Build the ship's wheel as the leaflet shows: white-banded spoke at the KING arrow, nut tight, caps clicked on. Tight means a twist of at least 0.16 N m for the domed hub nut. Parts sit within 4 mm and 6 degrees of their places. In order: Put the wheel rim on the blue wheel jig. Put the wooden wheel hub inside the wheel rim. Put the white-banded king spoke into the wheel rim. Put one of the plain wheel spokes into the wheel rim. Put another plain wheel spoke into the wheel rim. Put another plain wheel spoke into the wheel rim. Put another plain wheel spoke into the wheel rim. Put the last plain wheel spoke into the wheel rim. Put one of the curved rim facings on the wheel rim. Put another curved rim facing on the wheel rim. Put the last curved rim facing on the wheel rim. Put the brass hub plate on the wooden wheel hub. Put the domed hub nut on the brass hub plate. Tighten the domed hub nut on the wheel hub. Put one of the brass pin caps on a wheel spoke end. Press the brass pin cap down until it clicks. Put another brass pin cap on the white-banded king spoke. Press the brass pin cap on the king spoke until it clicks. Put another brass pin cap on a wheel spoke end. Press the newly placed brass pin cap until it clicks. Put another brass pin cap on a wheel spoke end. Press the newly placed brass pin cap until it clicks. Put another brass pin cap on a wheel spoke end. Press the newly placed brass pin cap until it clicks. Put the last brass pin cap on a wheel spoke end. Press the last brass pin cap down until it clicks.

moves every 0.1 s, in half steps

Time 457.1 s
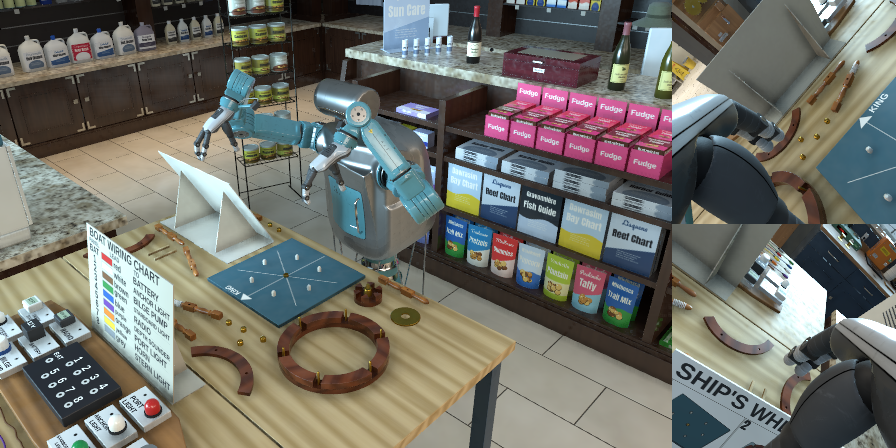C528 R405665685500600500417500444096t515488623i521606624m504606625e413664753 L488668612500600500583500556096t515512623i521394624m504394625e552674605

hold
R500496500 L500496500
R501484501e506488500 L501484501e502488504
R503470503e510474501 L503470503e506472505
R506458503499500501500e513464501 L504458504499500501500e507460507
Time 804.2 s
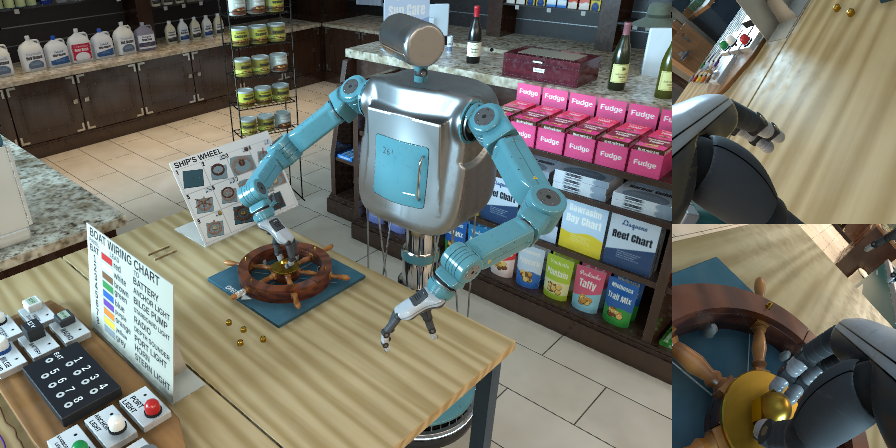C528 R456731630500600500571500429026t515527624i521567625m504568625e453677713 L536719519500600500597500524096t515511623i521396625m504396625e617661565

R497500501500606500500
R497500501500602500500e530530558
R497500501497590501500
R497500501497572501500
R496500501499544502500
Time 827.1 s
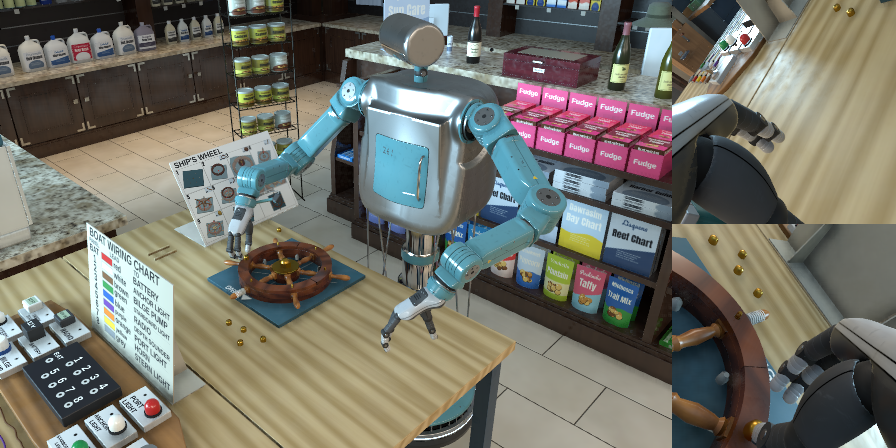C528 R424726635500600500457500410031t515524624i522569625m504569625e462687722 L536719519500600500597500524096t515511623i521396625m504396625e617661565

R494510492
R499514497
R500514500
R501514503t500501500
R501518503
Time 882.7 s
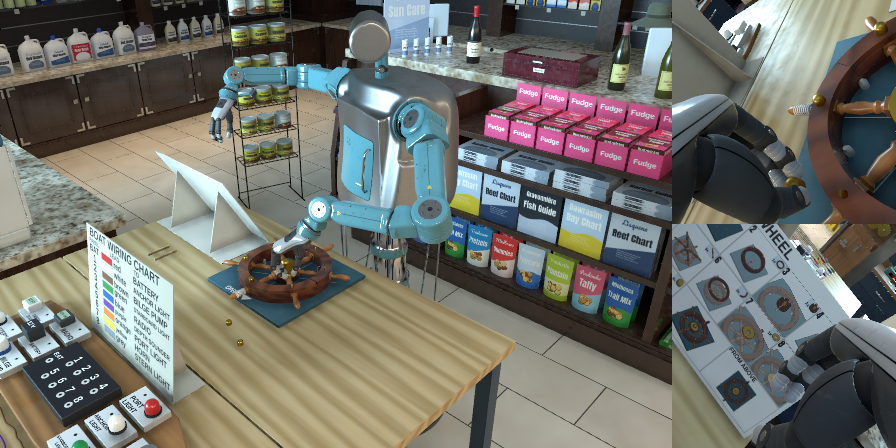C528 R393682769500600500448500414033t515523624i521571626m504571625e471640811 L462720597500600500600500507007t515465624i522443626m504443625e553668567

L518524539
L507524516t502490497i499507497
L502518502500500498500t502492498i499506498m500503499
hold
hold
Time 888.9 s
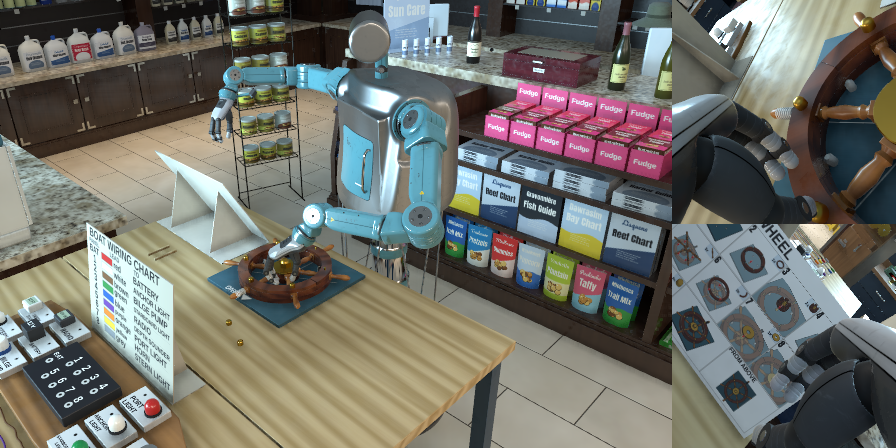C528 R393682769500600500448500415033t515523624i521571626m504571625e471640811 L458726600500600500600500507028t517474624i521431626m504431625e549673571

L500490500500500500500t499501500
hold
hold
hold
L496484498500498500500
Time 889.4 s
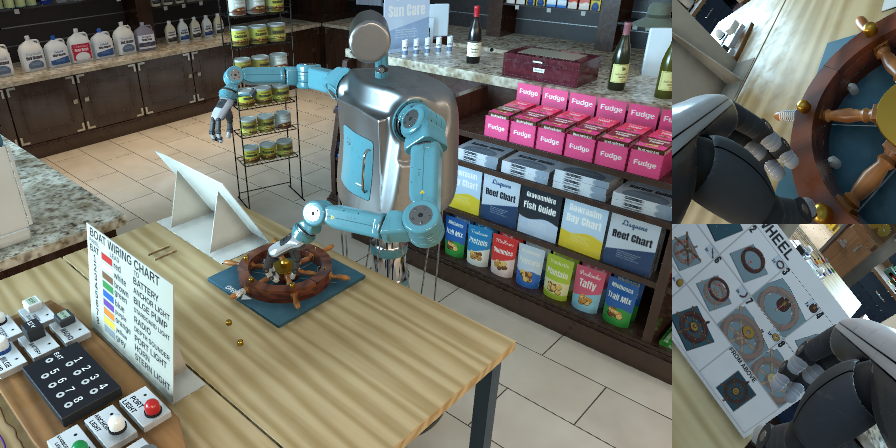C528 R393682769500600500448500414033t515523624i521571626m504571625e471640811 L458725599500600500600500507029t516475624i521431626m504431625e548672570

L488468492500494500500
L461468478500484500500
L434478461500474500500
L418490451500468500500
L414496449500466500500
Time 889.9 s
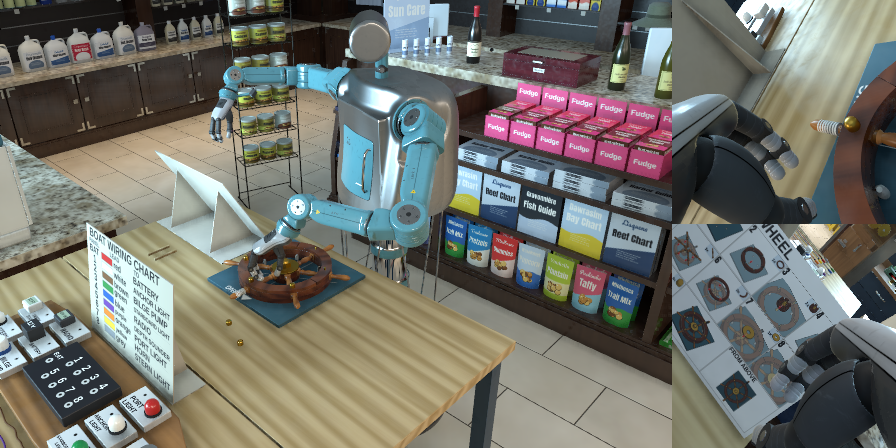C528 R393682769500600500448500415033t515523624i521571626m504571625e471640811 L446719592500600500597500524029t516475624i521431626m504431625e538673573

L414500449500466500500
L414502449498466502500e421496533
L416512449498466502500
L422526453498468502500
L447546468498478500500
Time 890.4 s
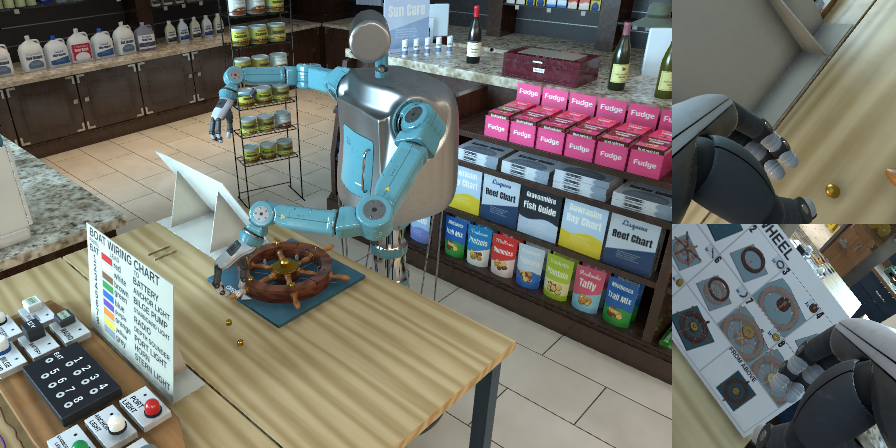C528 R393682769500600500448500415033t515523624i521571626m504571625e471639811 L424721579501600501585499552029t516475624i521431626m504431625e517672583

L473558483498488502500
L492552492
L498536498
L500518500
hold
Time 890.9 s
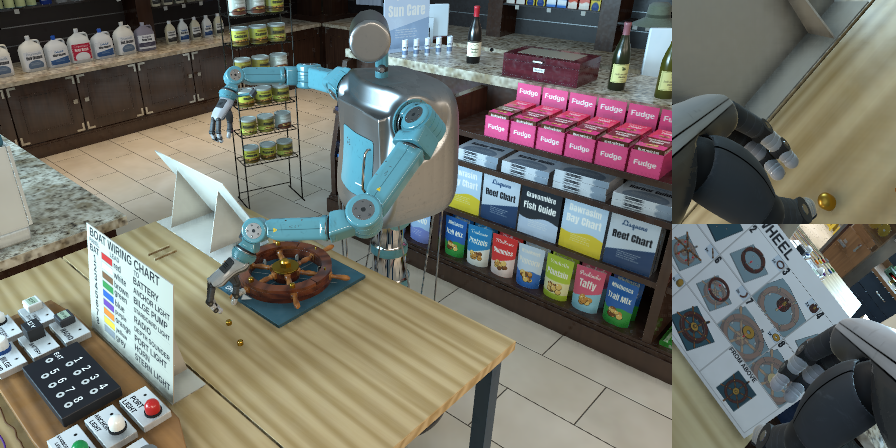C528 R393682769500600500448500414033t515523624i521571626m504571625e471639811 L420732577500600500582500557029t516475624i521431626m504431625e513675588

hold
hold
L500520500
L500538500500500498500
L500548502
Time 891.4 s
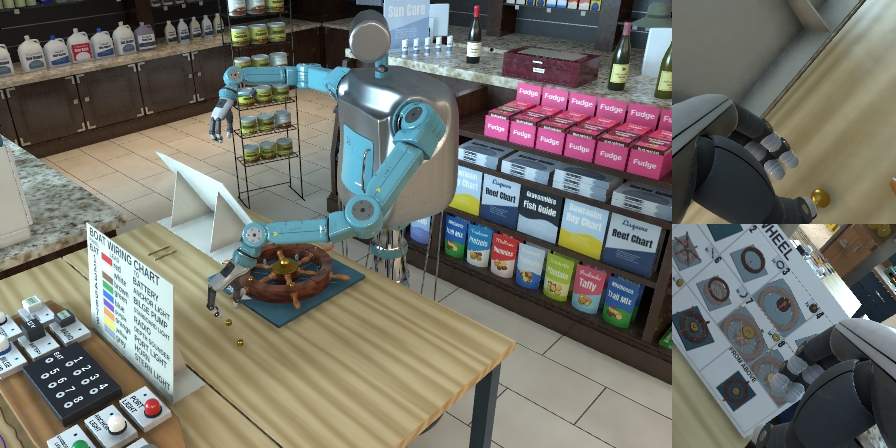C528 R393682769500600500448500414033t515523624i521571626m504571625e471639811 L420735577500600500582500557029t516475624i521431626m504431625e513676589

L500544500
L500538500
L500530500
L500518502
hold
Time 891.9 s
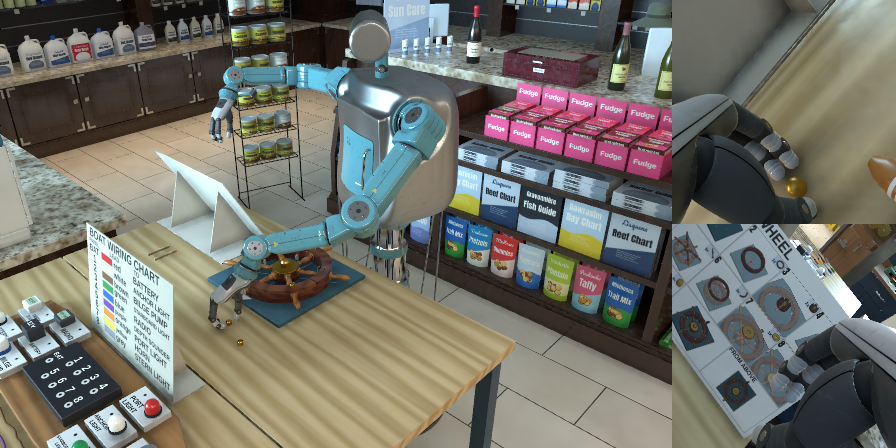C528 R393682769500600500448500414033t515523624i521571626m504571625e471639811 L420745577501600500582500557029t516475624i521431626m504431625e511678593

hold
Lt499497500i500504500m500503500
Lt499495500i500507500m500505500
Lm500505500
Lt500495500i500507499m500505500
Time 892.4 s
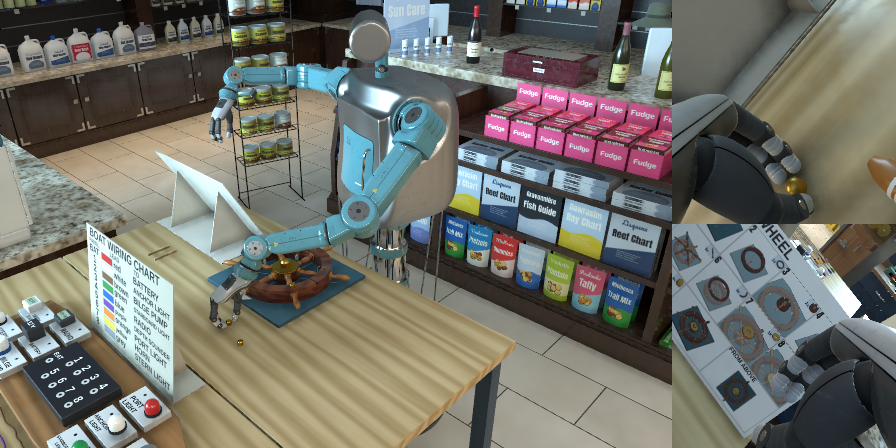C528 R393682769500600500448500414033t515523624i521571626m504571625e471639811 L420745577500600500582500557019t515471624i521437626m504436625e511678593

Lt500496500i500507499m500505500
Lt500496500i500506500m500505500
Lt500495500i500505500m500505500
L500502498t500495500m500505500
Lt500500499i500500499m500505500
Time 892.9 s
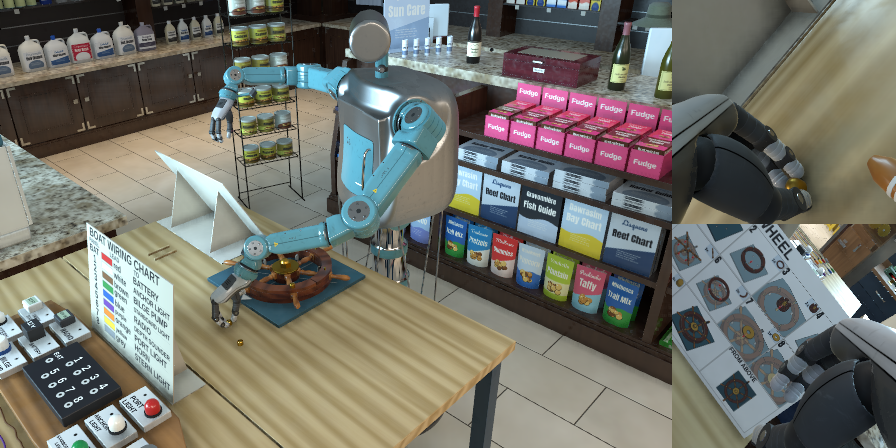C528 R393682769500600500448500414033t515523624i521571626m504571625e471639811 L420745577500600500583500556010t515467625i522443626m504443626e511678593

Lt500496499i499503499m500501499
Lt501491497i499507498m500502498
Lt501485496i499509497m500502498
Lt501484495i499509496m500504498
Li499509497
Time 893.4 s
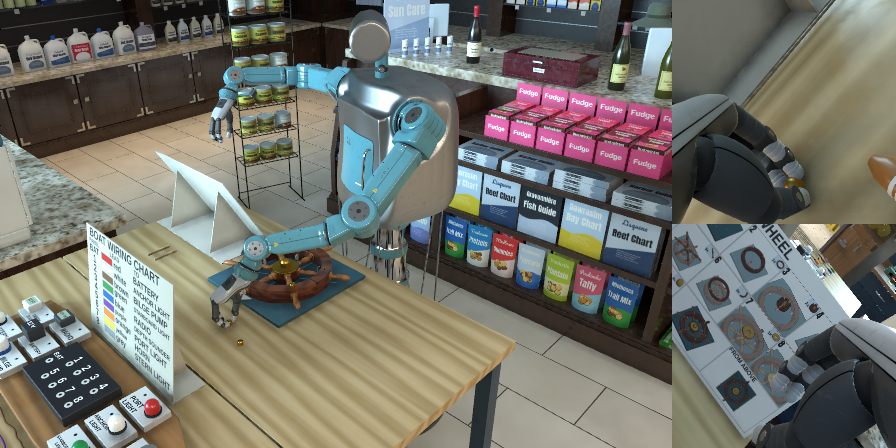C528 R393682769500600500448500414033t515523624i521571626m504571625e471639811 L420745577500600500582500557007t515466624i521444625m504443625e511678593

hold
hold
L500480500
L500452500
L502420502500502500500e515478461
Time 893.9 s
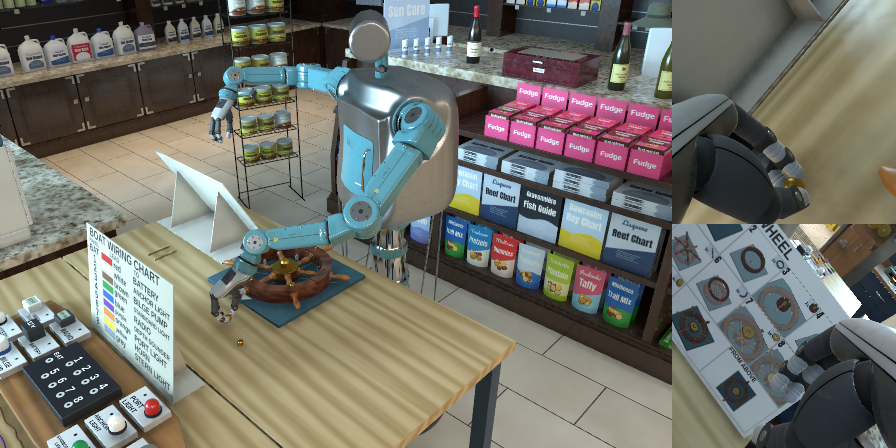C528 R393682769500600500448500414033t515523624i521571626m504571625e471639811 L420738577500600500583500556007t514465624i521444626m504443625e512677591

L508402508500506500500
L529404521500520500500
L553422536500534500500
L578454551500546500500
L590480561502554498500
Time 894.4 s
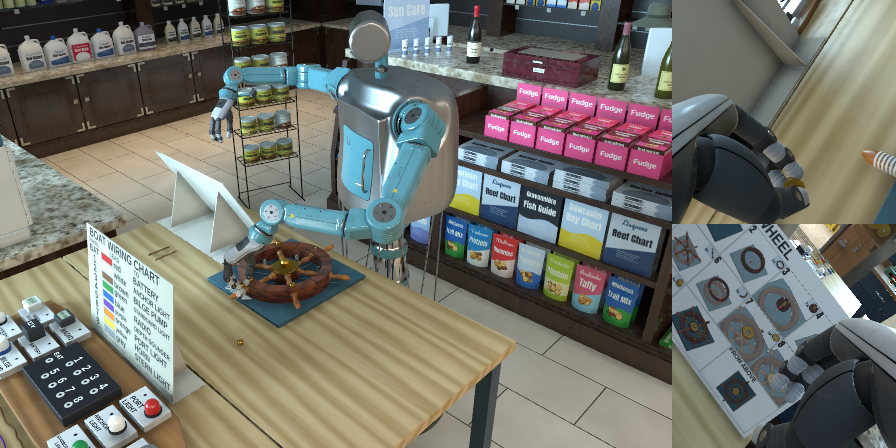C528 R393682769500600500448500414033t515523624i521571626m504571625e471640811 L433719586499600499595501532007t514465624i521444626m504443625e525673578

L595494564502558498500
L595498566502560498500e581478461
L595502566502560498500
L595502564502560498500
L595502564502558500500
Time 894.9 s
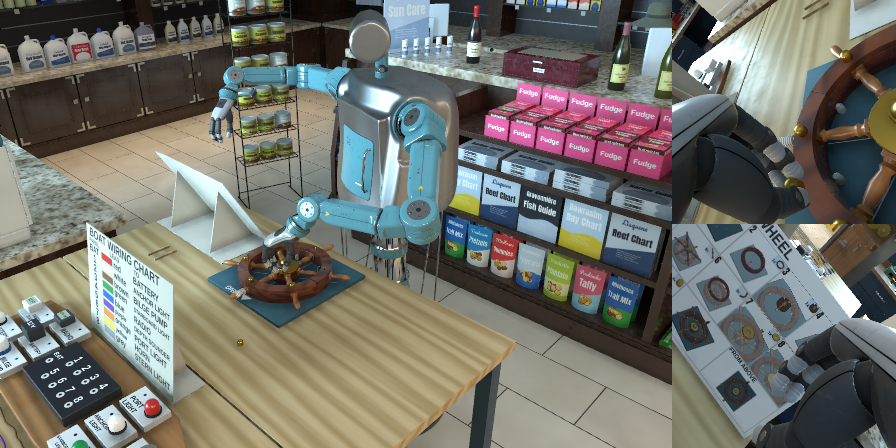C528 R393682769500600500448500414033t515523624i521571626m504571625e471640811 L458719602500600499598500480007t514465624i521444626m503443625e546668568

L595502566502558500500
L595502566502560498500
L593502564502558498500
L586508559502554498500
L574516549502546500500
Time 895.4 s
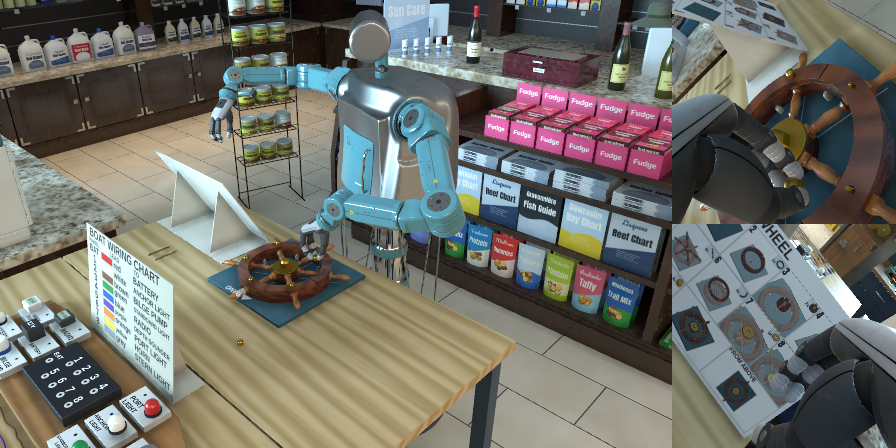C528 R393682769500600500448500414033t515523624i521571626m504571625e471640811 L482720619500600500576500435007t514465624i521444626m503443625e559662565

L545524532502530500500t501487496i500510496
L521528515
L504518504
hold
hold
hold
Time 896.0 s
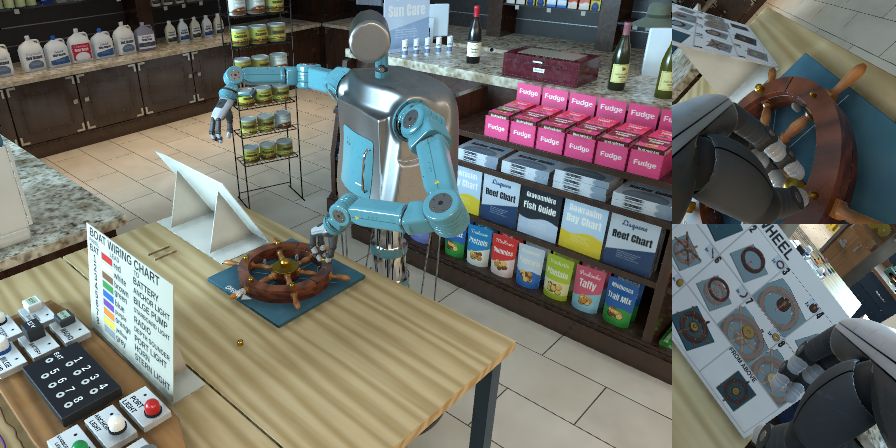C528 R393682769500600500448500414033t515523624i521571626m504571625e471640811 L486724622500600500570500428006t514465624i522445625m504443625e561662565

L500502500
L500506500
L500510502
L500512502
L500512500
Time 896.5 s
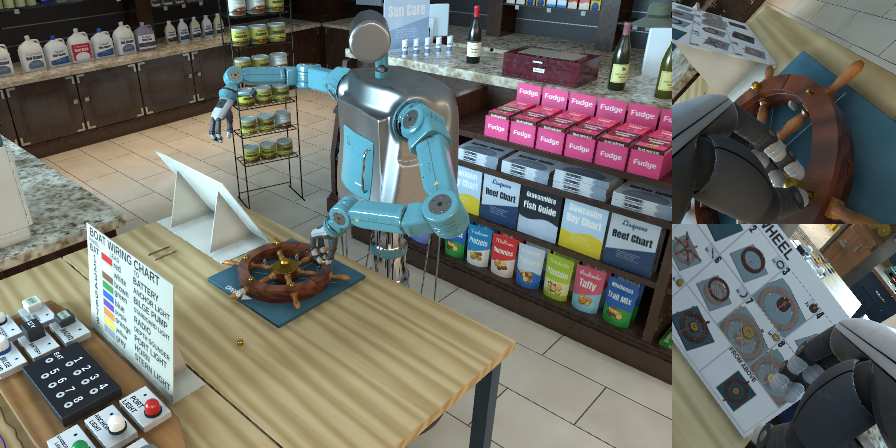C528 R393682769500600500448500414033t515523624i521571626m504571625e471640811 L486726622500600500570500428006t514465624i522445625m504443625e561663565

L500510500t503487496
L500510500
L500510500
L500510500
L500510500
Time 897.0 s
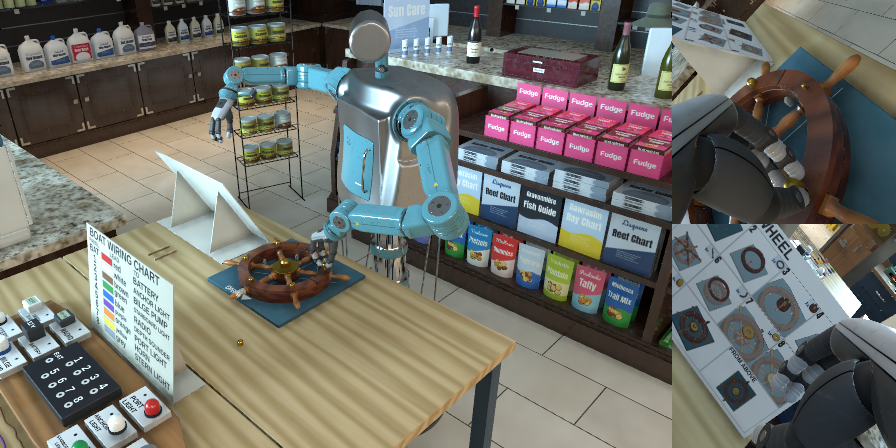C528 R393682769500600500448500414033t515523624i521571626m504571625e471640811 L486729622500600500570500428006t514465624i522445625m504443625e561664566

L500510500
L500510502
L500508502
L500504500
hold
hold
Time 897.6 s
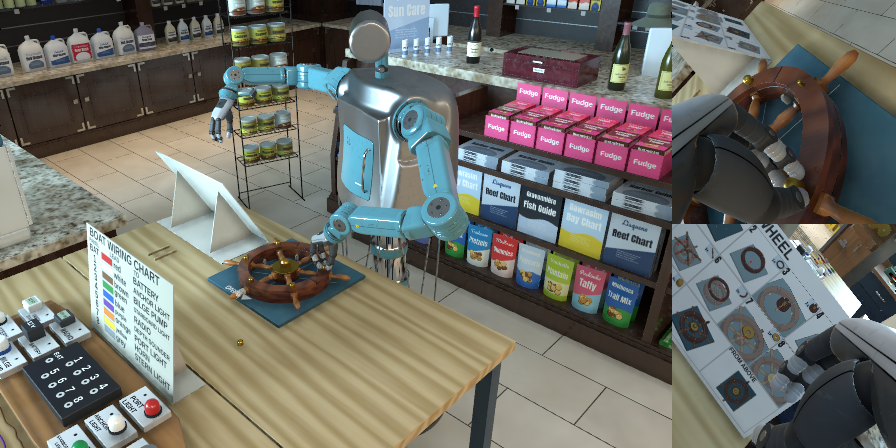C528 R393682769500600500448500414033t515523624i521571626m504571625e471640811 L486731622500600500570500428006t514465624i522445625m504443625e560665566

Lt501493498i499504498m500502499
Lt500501500i500501500m500501500
Li500499500m500499500
Lt500501500i500499500m500498500
Lt500501500i500498500m500497500
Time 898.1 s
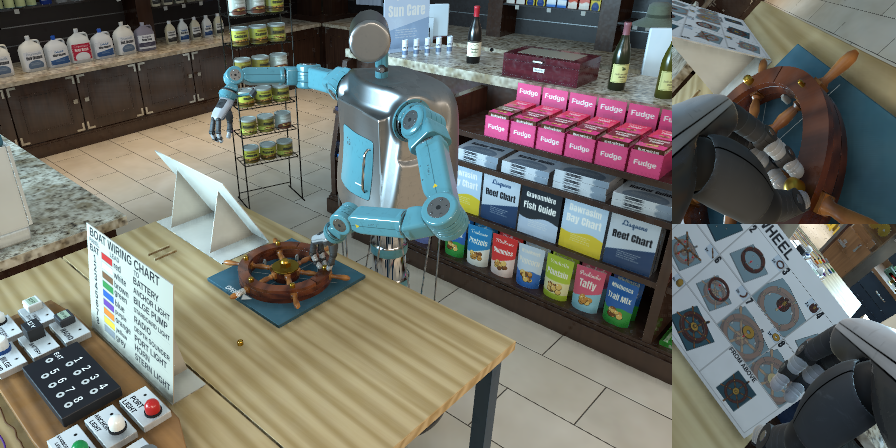C528 R393682769500600500448500414033t515523624i521571626m504571625e471640811 L486731622500600500570500428011t514468624i522442626m503441625e560665566

Lt500502500i500498500m500497500
Lt501508500i500489500m500491500
Lt501508500m500491500
Lm501493500
Lt500502500i499497500
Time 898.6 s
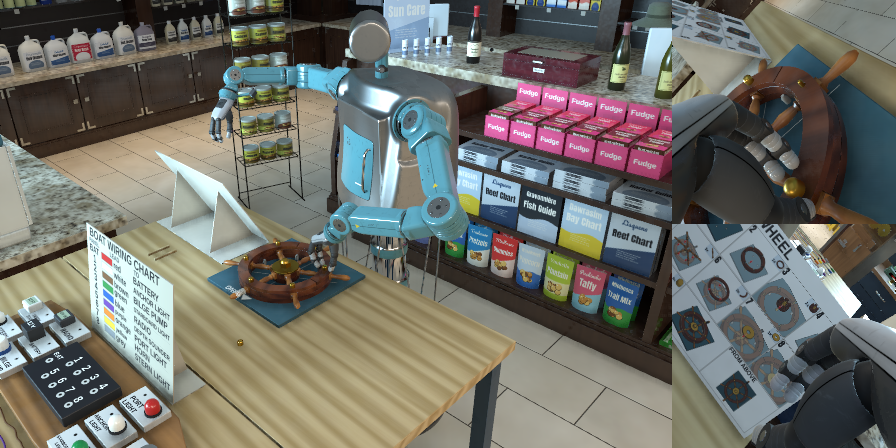C528 R393682769500600500448500414033t515523624i521571626m504571625e471640811 L486731622500600500570500428030t515476624i522431626m504431625e560665566

hold
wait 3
L500498500
L500496500
L500490500
L500484500
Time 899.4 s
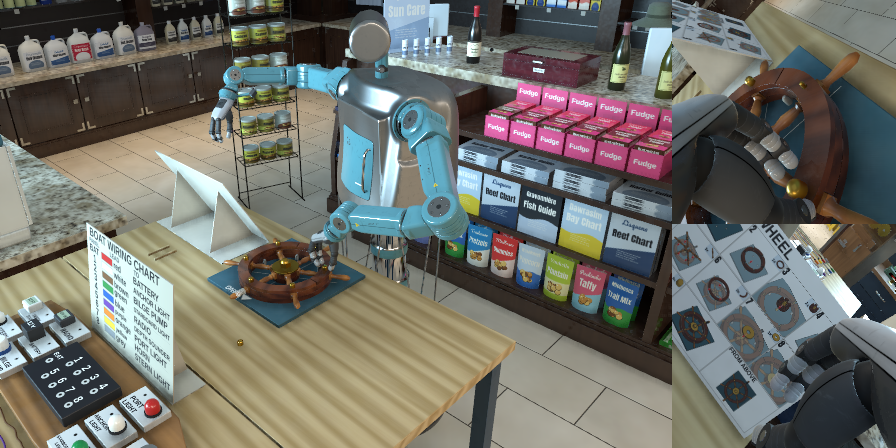C528 R393682769500600500448500414033t515523624i521571626m504571625e471640811 L486729622500600500570500428030t515476624i521431626m504431625e561665566

L496480504
L488482510
L481488515
L479496515
L484506513
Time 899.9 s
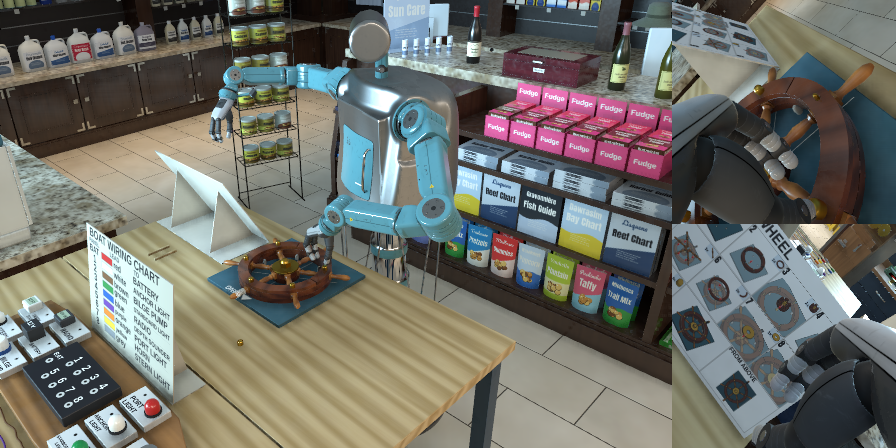C528 R393682769500600500448500415033t515523624i521571626m504571625e471640811 L482726625500600500570500428030t515476624i521431626m504431625e557666567

L492512506
L498514502
L500512500
L502516498
L502518500t501498500
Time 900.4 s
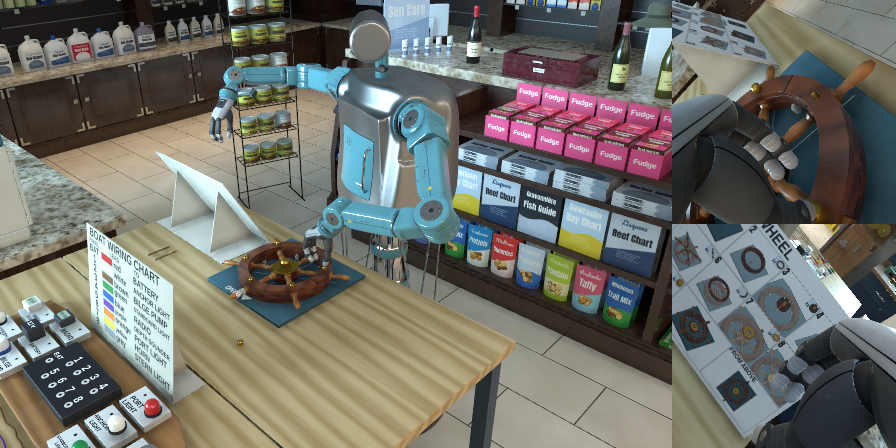C528 R393682769500600500448500414033t515523624i521571626m504571625e471640811 L482728625500600500570500428031t514477624i521431626m504431625e556668568

L502518498
L502522498
hold
L502522500t501497500
L502514500
L502502500502502500500
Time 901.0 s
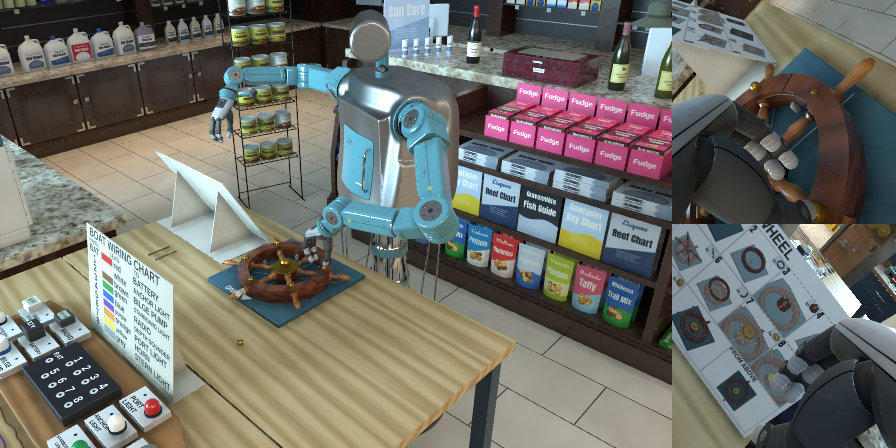C528 R394682769500600500448500414033t515523624i521571626m504571625e471640811 L482728625500600499570499429031t515477624i521431626m504431625e555668568

L502488500t501497500
L500480500502500502500
L500480500t501500500
Lt500501500
hold
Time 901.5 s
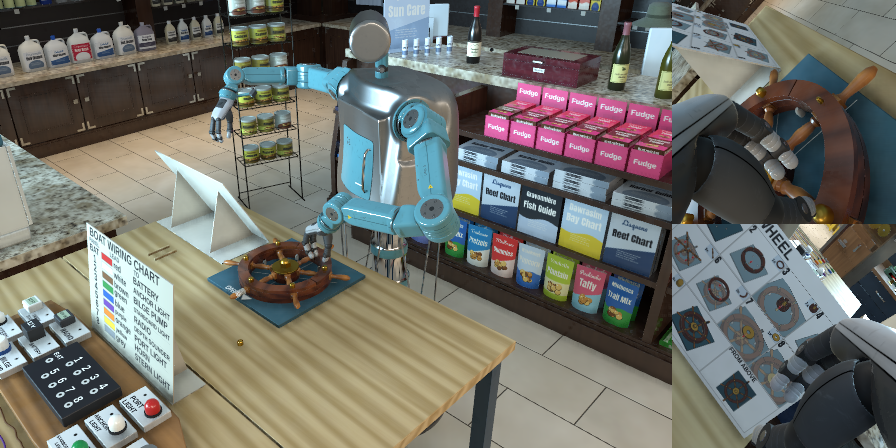C528 R393682769500600500448500414033t515523624i521571626m504571625e471640811 L482725625500600500570500428029t516475624i521431626m504431625e556667567

hold
L496482494500496500500
L487464484500490500500
L468466457500476500500e498476488
L449480428500460500500
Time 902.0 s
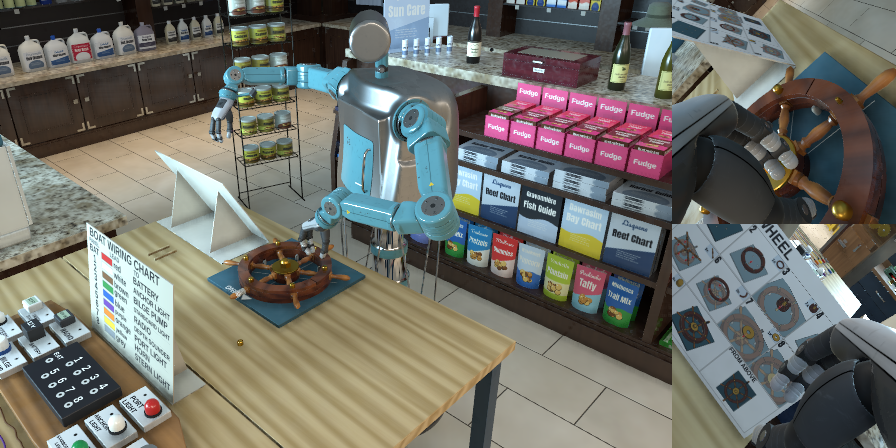C528 R393682769500600500448500414033t515523624i521571626m504571625e471640811 L479720621500600500576500435029t516475624i521431626m504431625e556664566

L439492412500452500500
L434498410500448500500
L435498412500448500500
L434500410500448502500
L434500410500448502500
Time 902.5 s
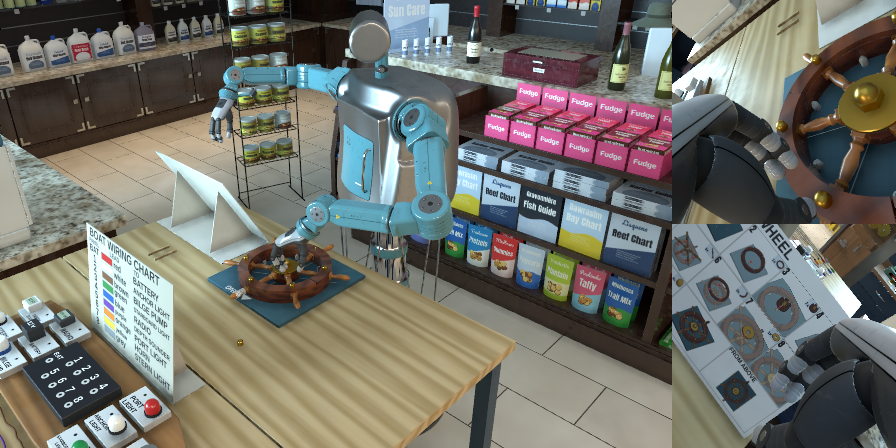C528 R393682769500600500448500414033t515523624i521571626m504571625e471640811 L462719598500600501597500475029t516475624i521431626m504431625e552664566

L436500408498448500500
L434500410498450500500
L434500410498450500500
L434500410498448502500
L435502412498448502500
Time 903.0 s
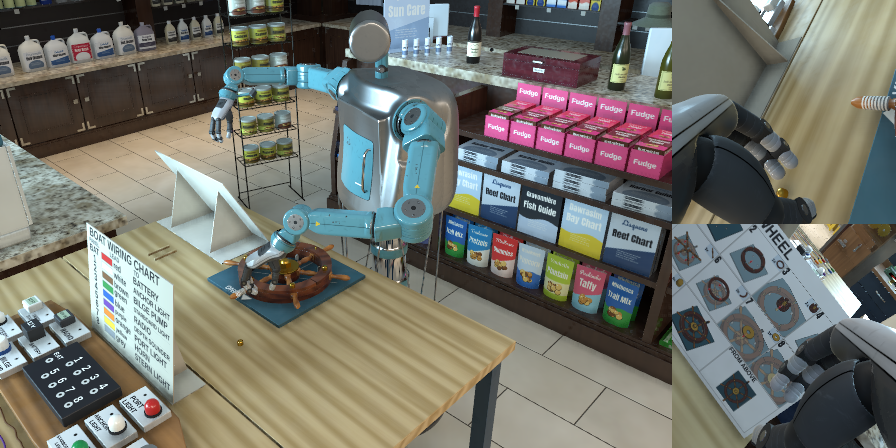C528 R393682769500600500448500415033t515523624i521571626m504571625e471640811 L446719576500600501599499517029t516475624i521431626m504431625e540668569

L437508412498448500500
L439520416498452500500
L454542438498464502500
L473560463498478502500
L487556482498490500500e475512521
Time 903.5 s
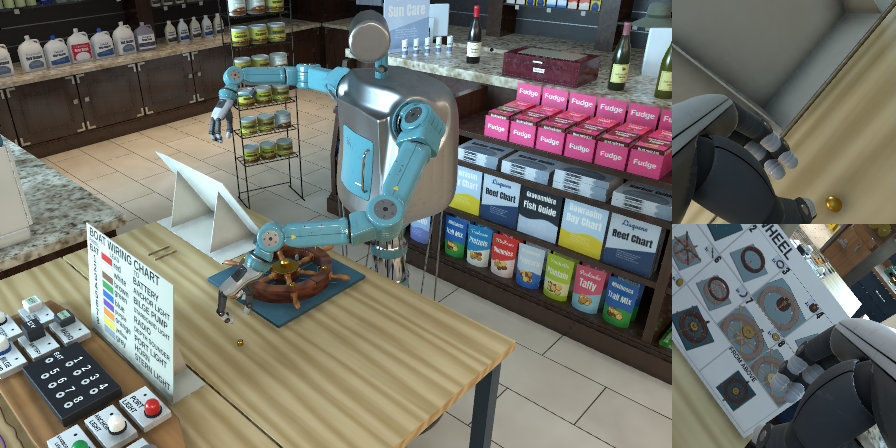C528 R393682769500600500448500414033t515523624i521571626m504571625e471640811 L431727556500600501583500555029t516475624i521431626m504431625e524671577

L496540496e488506510
L498520500
hold
hold
L502502502
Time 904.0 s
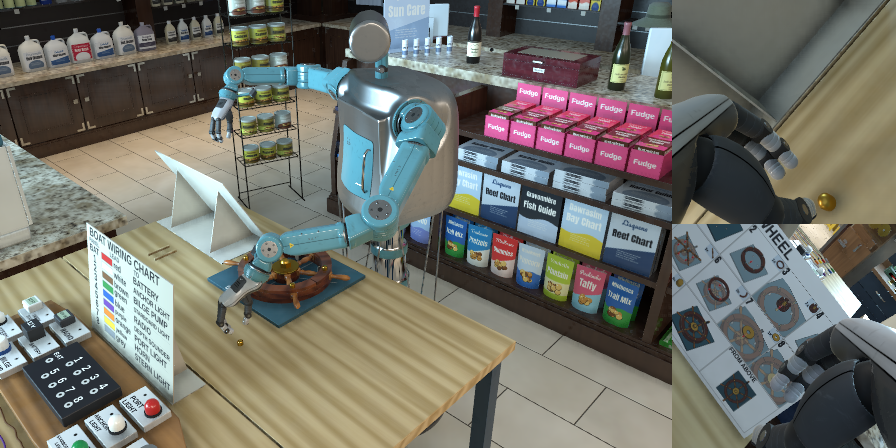C528 R393682769500600500448500414033t515523624i521571626m504571625e471640811 L431732555500600501583500556029t516475624i521431626m504431625e523671578

hold
hold
hold
L500520500
L500538500498500500500
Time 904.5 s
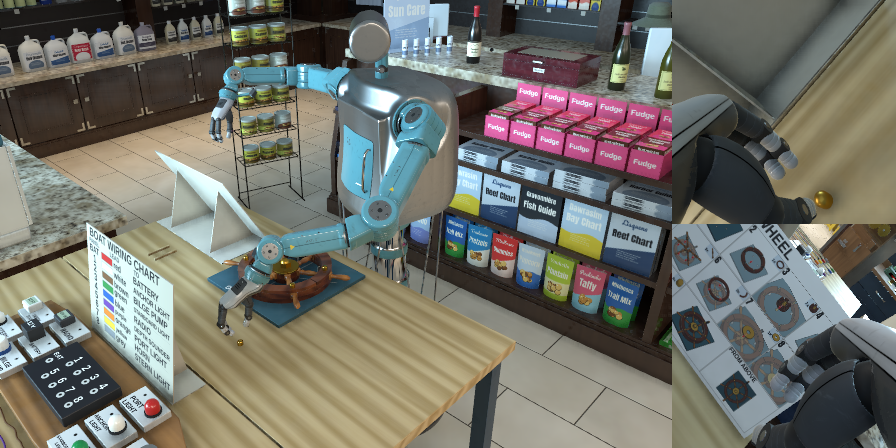C528 R393682769500600500448500414033t515523624i521571626m504571625e471640811 L431733555500600500583500556029t516475624i521431626m504431625e523672579

L500548500
L498544500
L500540500
L500532500
L500518500
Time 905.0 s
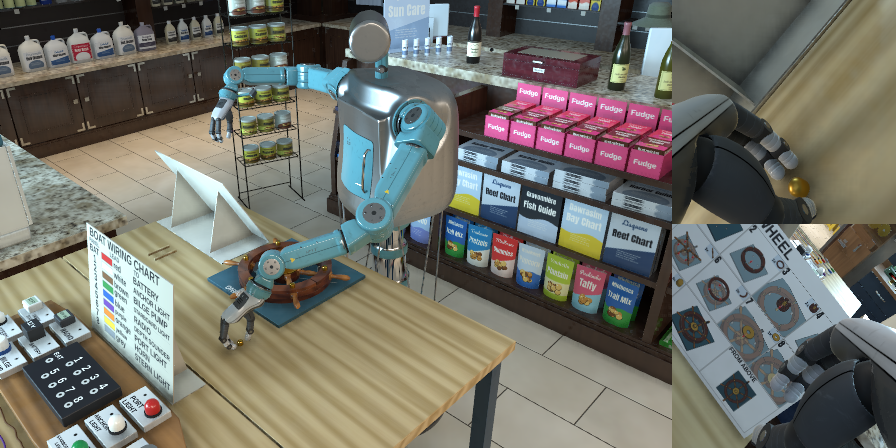C528 R393682769500600500448500414033t515523624i521571626m504571625e471640811 L431745555500600500583500556029t515475624i521431626m504431625e520675583

hold
hold
Lt500495500i500506500m500505500
L500502500
Li500506500m500505500
Lt500496500i500506500m500505500
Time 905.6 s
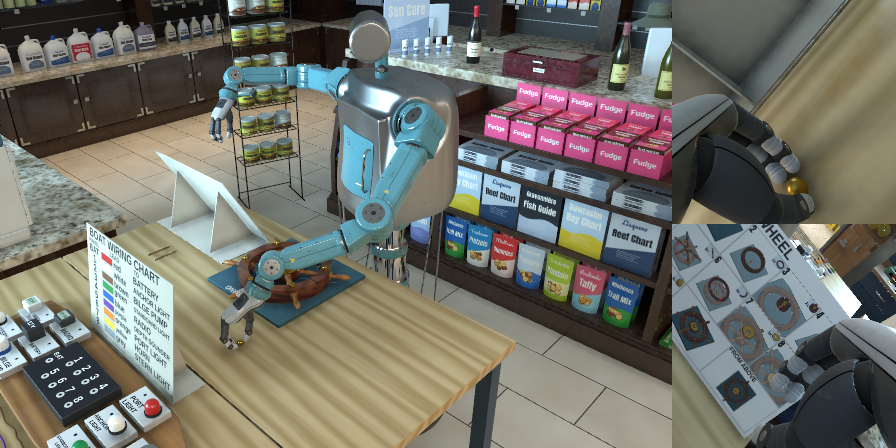C528 R393682769500600500448500414033t515523624i521571626m504571625e471640811 L431745555500600500583501556020t515471624i521436626m504435625e519676583

Lt500496500i500506500m500505500
Lt500496500i500507499m500505500
Lt500496500i500508499m500505500
Lt500501500i500502499m500505500
Lm500505500
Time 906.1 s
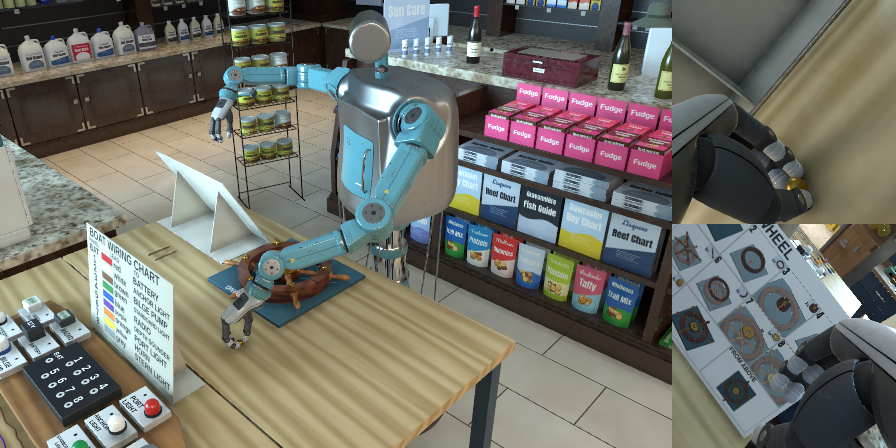C528 R393682769500600500448500414033t515523624i521571626m504571625e471640811 L431745555500600500583501556010t515468625i521442626m504443626e519676583

Lt500498499i500503499m500500499
Lt500493499i500506499m500500499
Lt500487497i500509498m500502499
Lt501485496i499510497m500504499
Lm500505498
